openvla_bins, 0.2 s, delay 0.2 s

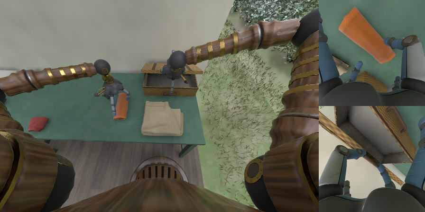R 91 -240 761, 3 -12 99, -100 -4 2, 53, tips 0 -37 178, 139 0 161, 2 36 178, -139 0 162. L -312 -55 815, 0 56 83, -100 4 -3, 100, tips 0 59 179, 146 0 157, 0 -60 179, -146 0 157. Base. Head 0 56. Camera 1553, 0 -55 -83

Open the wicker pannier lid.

127 122 125 132 128 128 50 128 128 128 128 128 128 128 128 128 128 128 128 128 128 128 128 128 128 130 128 128 128 128 128 128 128 128 128 128 128 128 128 128 128 128 128
